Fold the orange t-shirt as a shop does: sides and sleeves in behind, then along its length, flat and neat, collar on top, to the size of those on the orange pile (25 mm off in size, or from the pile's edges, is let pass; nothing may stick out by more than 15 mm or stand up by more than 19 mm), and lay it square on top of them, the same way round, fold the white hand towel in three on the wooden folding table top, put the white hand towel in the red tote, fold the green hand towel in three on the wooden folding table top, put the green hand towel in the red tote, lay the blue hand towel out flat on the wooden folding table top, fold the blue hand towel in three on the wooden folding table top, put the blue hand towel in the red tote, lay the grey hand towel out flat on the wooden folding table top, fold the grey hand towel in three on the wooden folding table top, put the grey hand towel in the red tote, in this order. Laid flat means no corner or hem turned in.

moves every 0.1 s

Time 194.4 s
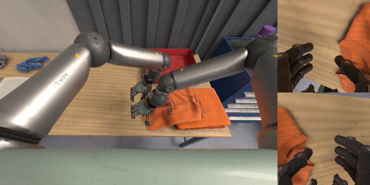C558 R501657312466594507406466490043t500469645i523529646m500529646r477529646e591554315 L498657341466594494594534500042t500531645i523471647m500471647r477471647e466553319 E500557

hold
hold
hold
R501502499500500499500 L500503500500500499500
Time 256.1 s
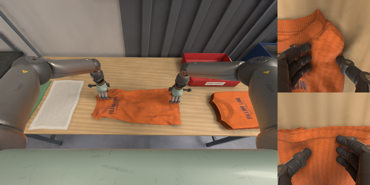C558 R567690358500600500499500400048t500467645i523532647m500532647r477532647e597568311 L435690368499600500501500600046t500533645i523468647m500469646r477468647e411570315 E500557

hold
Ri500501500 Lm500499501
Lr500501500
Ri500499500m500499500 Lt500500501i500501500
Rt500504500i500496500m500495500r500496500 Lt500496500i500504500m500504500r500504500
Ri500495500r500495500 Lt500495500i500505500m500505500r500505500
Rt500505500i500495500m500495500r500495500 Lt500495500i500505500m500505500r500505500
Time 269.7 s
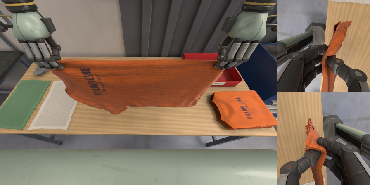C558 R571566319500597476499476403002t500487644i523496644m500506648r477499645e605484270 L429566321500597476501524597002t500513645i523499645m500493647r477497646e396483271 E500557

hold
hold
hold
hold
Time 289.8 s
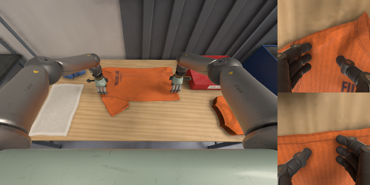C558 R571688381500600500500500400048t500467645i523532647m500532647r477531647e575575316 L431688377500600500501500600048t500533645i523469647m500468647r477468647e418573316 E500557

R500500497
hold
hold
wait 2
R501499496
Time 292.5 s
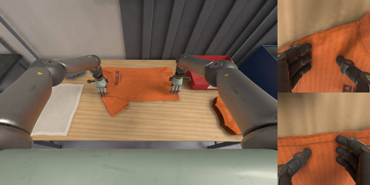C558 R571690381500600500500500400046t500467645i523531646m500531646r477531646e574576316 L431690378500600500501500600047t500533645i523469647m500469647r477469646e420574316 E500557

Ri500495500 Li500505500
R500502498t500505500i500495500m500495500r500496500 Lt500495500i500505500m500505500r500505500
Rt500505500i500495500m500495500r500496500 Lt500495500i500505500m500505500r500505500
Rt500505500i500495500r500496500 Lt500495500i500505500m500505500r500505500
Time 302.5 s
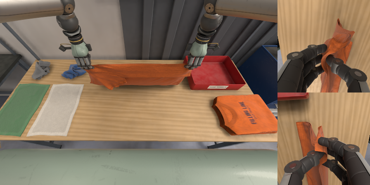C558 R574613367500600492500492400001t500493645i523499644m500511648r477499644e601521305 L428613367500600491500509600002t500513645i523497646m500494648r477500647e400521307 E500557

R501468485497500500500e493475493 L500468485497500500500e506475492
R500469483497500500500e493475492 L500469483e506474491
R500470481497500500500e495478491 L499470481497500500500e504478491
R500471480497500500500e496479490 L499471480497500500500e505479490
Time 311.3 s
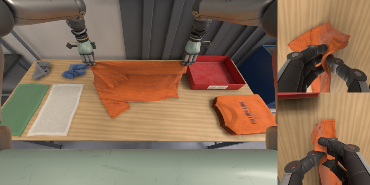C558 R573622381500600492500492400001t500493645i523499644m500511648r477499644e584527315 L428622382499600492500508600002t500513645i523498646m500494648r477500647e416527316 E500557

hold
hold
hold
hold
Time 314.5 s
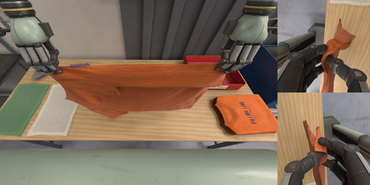C558 R573568317500596472500472404001t500493645i523499644m500512648r477499644e604483270 L427568318500596472501528596002t500513645i523498646m500493648r477500647e395483270 E500557

R501488471e504495484 L500488471497500500500
R501492472497500500500e505497485 L500492472497500500500
R500495472497500500500e504497486 L500494473497500500500
R500496475e504497487 L500496476
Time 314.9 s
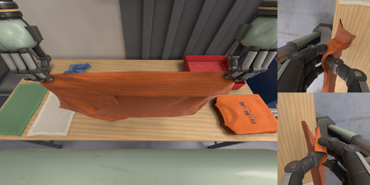C558 R573564304500595468500468405001t500493645i523499644m500512648r477499644e607482262 L427564305501595468501532595002t500513645i523498646m500493648r477500647e392482263 E500557

R500497479498500500500e504499489 L500497479498500500500
R500498488 L499498487
R500499496
hold
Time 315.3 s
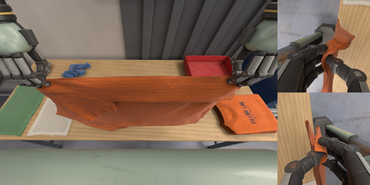C558 R573563300500594467500467406001t500493645i523499644m500512648r477499644e609482259 L427564301501594467501533594002t500513645i523498646m500493648r477500647e390483260 E500557

hold
hold
hold
hold
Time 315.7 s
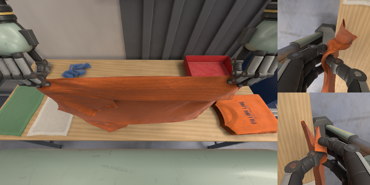C558 R573564300500594467500467406001t500493645i523499644m500512648r477499644e609482258 L427564301501594467501533594002t500513645i523498646m500493648r477500647e390483260 E500557

L500499498
hold
hold
hold
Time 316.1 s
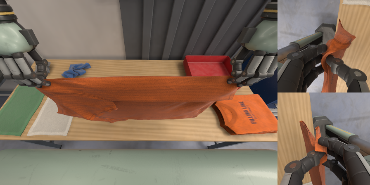C558 R573564300500594467500467406001t500493645i523499644m500512648r477499644e609482258 L427564301501594467501533594002t500513645i523498646m500493648r477500647e390483260 E500557

hold
hold
hold
hold
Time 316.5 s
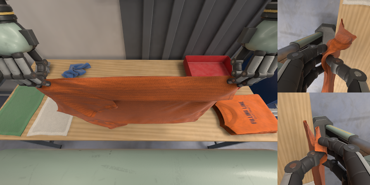C558 R573564300500594467500467406001t500493645i523499644m500512648r477499644e609482259 L427564301501594467501533594002t500513645i523498646m500493648r477500647e390483260 E500557

hold
hold
R501500499 L500500499
R501504499 L500504501501500501500
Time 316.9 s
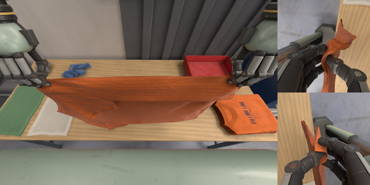C558 R573564300500594467500467406001t500493645i523499644m500512648r477499644e609482259 L427564301501594467501533594002t500513645i523498646m500493648r477500647e390483260 E500557

R500509500501500500500 L501508503
R500512502 L501511506
R501513503501500500500 L501513508501500501500
R501514504 L500514510
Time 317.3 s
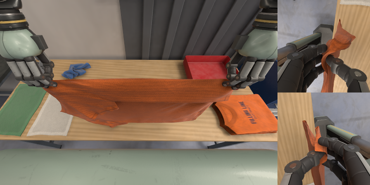C558 R573569302500595468500468405001t500493645i523499644m500512648r477499644e611484261 L428569304499595468500532595002t500513645i523498646m500493648r477500647e389484264 E500557

R501514505502501500500 L500514510501500500500e501503511
R500514505 L500513511502500500500
R500513505502500500500 L500513511
R501512507 L499513512502500500500
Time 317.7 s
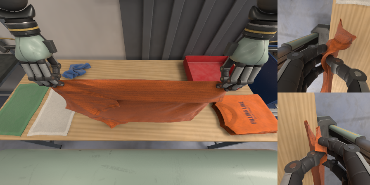C558 R573576305500595470500470405001t500493645i523499644m500512648r477499644e613488264 L428576310499595469500531595002t500513645i523498646m500493648r477500647e390486268 E500557

R501513508502500500500 L499513513
R500513510 L499512513502500500500
R500512510502500500500 L500512513502500500500
R500512510 L500512513502500500500
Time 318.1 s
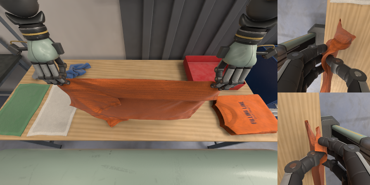C558 R573581309500596471499471404001t500493645i523499644m500512648r477499644e613490268 L428581315499596471501529596002t500513645i523498646m500493648r477500647e390489273 E500557

R500512510502500500500 L499512513502499500500
R501512510e501511514 L500512513502500500500
R500512511502500500500e501512514 L500512513502500500500
R500512511502500500500e499508513 L500512513502500500500e499513515
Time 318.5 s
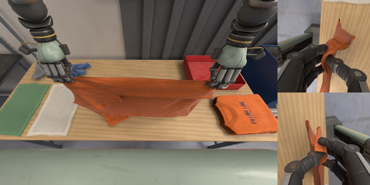C558 R573587314500596473500473404001t500493645i523499644m500512648r477499644e614494273 L428586322499596473501527596002t500513645i523498646m500493648r477500647e392491279 E500557

R501511510502500499500 L499512513502500500500e498513515
R500512510502500499500 L499512512502500500500
R500512510502500500500 L499512513502500500500
R501512510 L499512513502500500500
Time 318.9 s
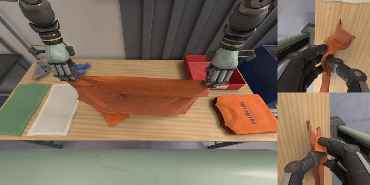C558 R574593320500597476500476403001t500493645i523499644m500512648r477499644e613496277 L428593329499597476501524597002t500513645i523498646m500493648r477500647e392496284 E500557

R501512511502500500500 L500512513502500500500
R500512511502500500500e500510512 L500512513502500500500e502511513
R500512511502501500500e502514513 L500512513e500515514
R500512512502501500500e500513513 L499512513502499500500e501513513
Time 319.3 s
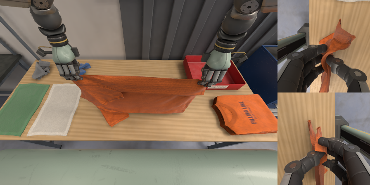C558 R573598325500597478499478403001t500493645i523499644m500512648r477499644e613500282 L428598334499597478501523597002t500513645i523498646m500493648r477500647e392500289 E500557

R501512513502500500500 L499511514
R500511512503500500500 L500511514503500500500
R500511512 L500511513
R500511513502500500500e496510513 L500511513503500500500e503512512
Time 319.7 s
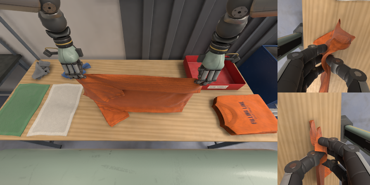C558 R573604331500598480499480402001t500493645i523499644m500512648r477499644e612504286 L428604342499598481501519598002t500513645i523498646m500493648r477500647e394504293 E500557

R500511514503499500500e499514513 L500511513e501516512
R500511514e498513512 L499512514502500500500
R501511514502500500500 L499512514502500500500
R501511513502500500500 L499511513503500500500
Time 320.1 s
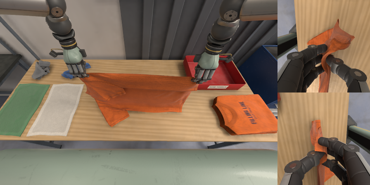C558 R574610338500599483500483401001t500493645i523499644m500512648r477499644e611509291 L428610348500599483501517599002t500513645i523498646m500493648r477500647e395509298 E500557

R500512513503500500500e496511511 L500511513
R500512513e498515512 L500511513502500500500e506513512
R501511513502501500500e497514511 L500511514503500500500e503517511
R501511513503500500500 L499511514e504515510
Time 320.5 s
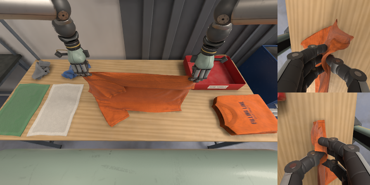C558 R574615345500599486499486401001t500493645i523499644m500512648r477499644e610514295 L428615355500599487501513599002t500513645i523498646m500493648r477500647e396514302 E500557

R500511513 L499511513502499500500
R500510512502500500500 L500510512503500500500
R500510511502500500500e495511510 L499510512
R500508510502500500500e497513509 L499509510502500500500e505514509
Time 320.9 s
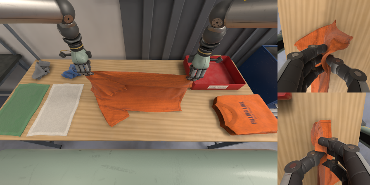C558 R574620350500599489500489401001t500493645i523499644m500512648r477499644e609517298 L428620361500599489501511599002t500513645i523498646m500494648r477500647e399518305 E500557

R501507508e497511508 L500506508e503514507
R500503504e497507505 L500504504e503509505
R500500500501500499500 L499500500
hold
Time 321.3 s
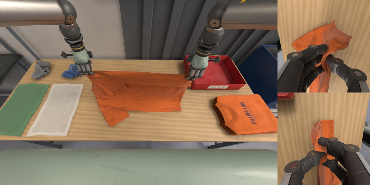C558 R574621352501599490500490401001t500493645i523499644m500512648r477499644e608520300 L428621363500599490501510599002t500513645i523498646m500494648r477500647e399521306 E500557

hold
hold
hold
hold
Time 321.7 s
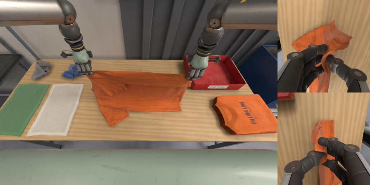C558 R574621352501600490500490400001t500493645i523499644m500512648r477499644e608520300 L428621363500600490501510600002t500513645i523498646m500494648r477500647e399521306 E500557

hold
hold
hold
R500502497501501500500 L500502495501500500500
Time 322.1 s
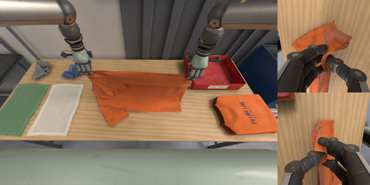C558 R574621352501600490500490400001t500493645i523499644m500512648r477499644e608520300 L428621363500600490501510600002t500513645i523498646m500494648r477500647e399521306 E500557

R500506497502501500500 L500506492502500500500
R500509496502500501500 L500509490503499500500
R500511495503500501500e506511500 L500510489503499500500
R500512495504500500500e508514499 L500511488504500500500e487511496
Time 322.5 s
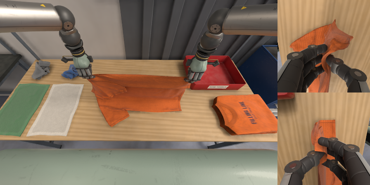C558 R574626351500600494499494400001t500493645i523499644m500512648r477499644e611523299 L428626359500600494500506600002t500513645i523498645m500494648r477500647e394523304 E500557

R500512494504500500500e508514499 L500512487504500500500e485515495
R499511492503500500500 L499512486503500500500e487514495
R500511490503500500500 L499511486503500500500
R500511489503500500500 L500511485503500500500
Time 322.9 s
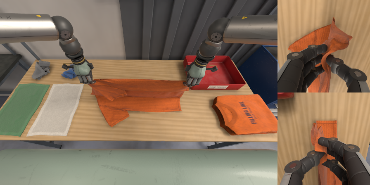C558 R573631349500600498499498400001t500493645i523499644m500512648r477499644e615527297 L428631354500600499500501600002t500513645i523498645m500494648r477500647e388528301 E500557

R500510488503500500500 L500511485503500500500
R500510487503500500500 L500510485503500500500
R501510487e509512495 L500510485502500500500
R500511488502500500500e510516495 L500511485502499500500
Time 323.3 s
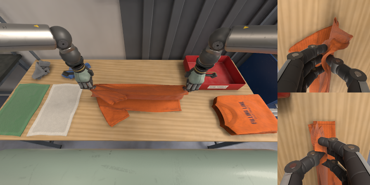C558 R573636344500600502500502400001t500493645i523499644m500512648r477499644e619531295 L428636348499600503500497600002t500513645i523498645m500494648r477500647e383531298 E500557

R500511488503501500500 L500511486503500500500e488515493
R500511487503500500500 L500511486503500500500
R500511487503500500500 L499511486502500500500
R500512487e506513496 L499511487502500500500
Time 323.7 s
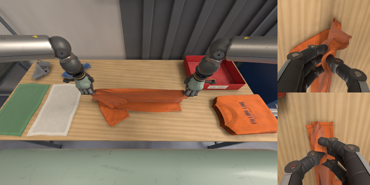C558 R573642339500600507499507400001t500493645i523499644m500512648r477499644e623535292 L428642343499600507500493600002t500513645i523498645m500494648r477500647e379536295 E500557

R501512487502500500500e507518495 L500512486502500499500
R501512487503500500500 L500512487503500499500e493513494
R500511488 L500511487503500500500e491516493
R500511487502500500500 L500512487502500500500
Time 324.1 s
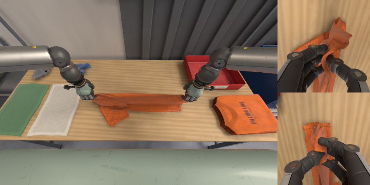C558 R573647334500600510499510400001t500493645i523499644m500512648r477499644e626541289 L428648337500599510500490599002t500513645i523498645m500494648r477500647e375541292 E500557

R500512487502500500500 L499512487502499500500
R500513487502500500500 L500512487502500500500
R501512488503500500500 L500512487503500500500
R501512488 L500512487
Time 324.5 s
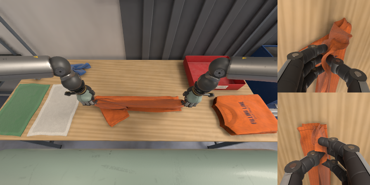C558 R573653329500599513500513401001t500493645i523499644m500512648r477499644e628544287 L428653333500599513500487599002t500513645i523498645m500494648r477500647e373545290 E500557

R500512487502501500500 L500512487502500500500
R500512487503500500500e506514493 L500512487503500500500
R500512487503500500500e507517491 L499512487503500500500
R501512487502500500500 L499511487502500500500
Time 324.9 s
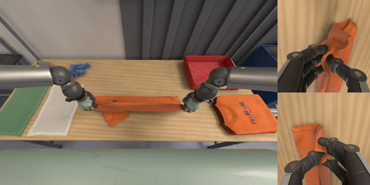C558 R573658324500599516499516401001t500493645i523499644m500512648r477499644e631550284 L428658328500599517500483599002t500513645i523498645m500494648r477500647e371549288 E500557

R500512488502500500500 L500512486502500500500e497512494
R500512488503500500500 L500512487503500500500e493516491
R500512487503500500500 L500512487
R500512487503500500500 L500512487503500500500
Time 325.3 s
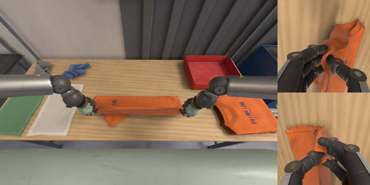C558 R573664320500598520499520402000t500493645i523499644m500512648r477499644e632553282 L428664323500598519500481598002t500513645i523498645m500494648r477500647e369554285 E500557

R501512487502500500500 L500512487503500500500
R501512487502500500500 L500512487503499500500
R500512487503500500500e506514489 L500512487
R500512486503501500500 L500512486502500500500e494513490
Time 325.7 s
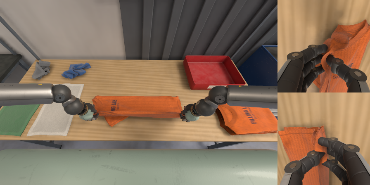C558 R573669315500597523499523403000t500493645i523499644m500512648r477499644e634558279 L428670318499597523500477597002t500513645i523498645m500494648r477500647e368557283 E500557

R501512486503500500500 L500512487503500499500e494515486
R500512487503500500500 L499512487503500500500e495511490
R500512487502500500500 L499512487503500500500
R500512488502500501500e505510488 L500511488503500500500
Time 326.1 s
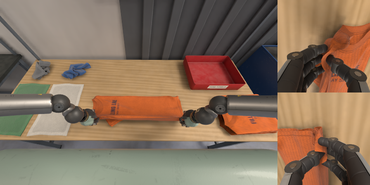C558 R573675309500596527499527404000t500493645i523499644m500512648r477499644e635562275 L428675313499596527500473596002t500513645i523498645m500494648r477500647e366563278 E500557

R501511489503500501500e505512484 L500510489
R501509490e503509489 L500509490502500500500
R500507491502500500500 L500508491502500500500e496508491
R500504495 L499504495
